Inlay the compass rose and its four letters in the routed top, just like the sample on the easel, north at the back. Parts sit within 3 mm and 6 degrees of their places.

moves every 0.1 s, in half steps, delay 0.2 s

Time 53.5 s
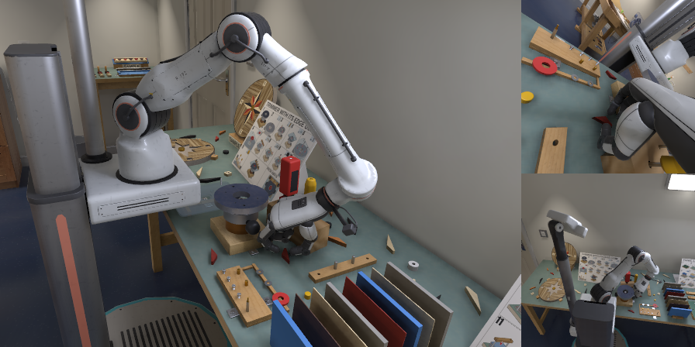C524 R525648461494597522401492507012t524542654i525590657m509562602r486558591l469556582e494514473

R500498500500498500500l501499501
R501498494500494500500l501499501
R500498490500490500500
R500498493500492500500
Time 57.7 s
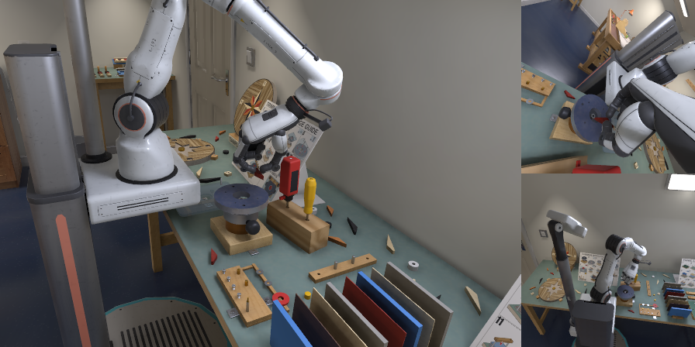C524 R502600486490598519402493481000t524549654i526579657m509562597r486559586l469557578e455481495

R425500609503478500500
R428500609504478502500
R432498609504480502500
R433498610504480502500
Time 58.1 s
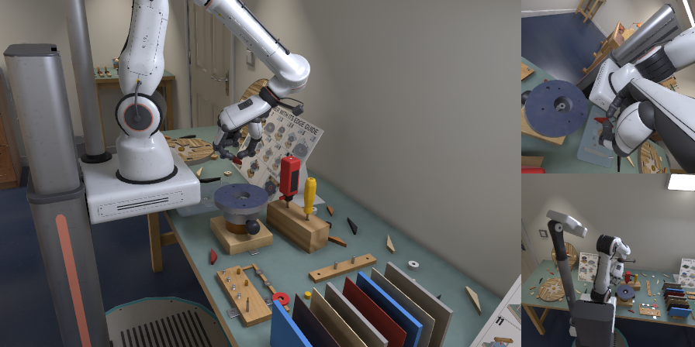C524 R486600509487598516406493466000t524549654i526579657m509562597r486559586l469557578e441478500

R433500610504480502500
R436500611504480502500
R438500614504480502500
R439500616505480504500
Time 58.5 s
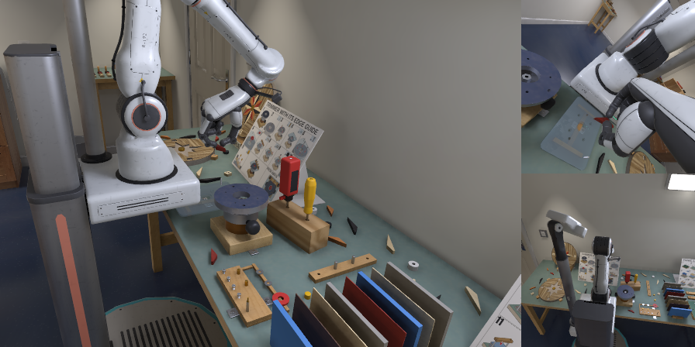C524 R471600532485598514413493451000t524549654i526579657m509562597r486559586l469557578e435477503

R442498616505480504500
R445498617506478501500
R447500620506478501500
R449500619504480502500
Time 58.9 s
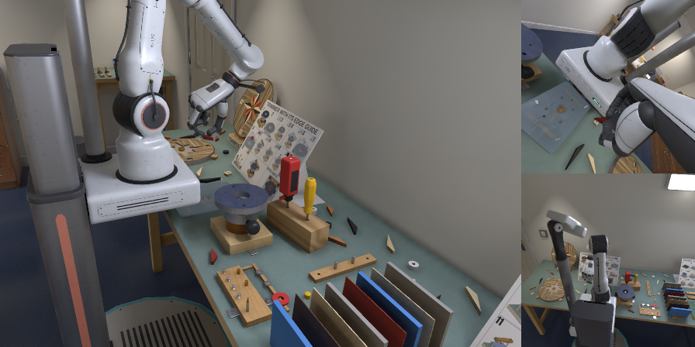C524 R458600556482598511422492438000t524549654i526579657m509562597r486559586l469557578e438478511

R450500620504480502500
R451500622506480501500
R452498624506480501500
R456500621506480501500
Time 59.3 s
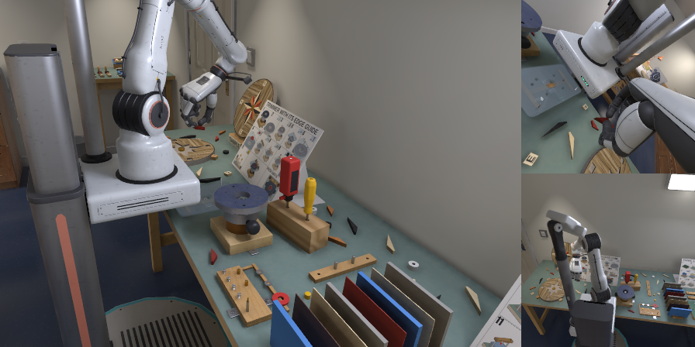C524 R447600582481598508433492426000t524549654i526579657m509562597r486559586l469557578e440482527

R458508622506480501500
R462520617504480502500
R466548605504482502500
R473578590506486501500
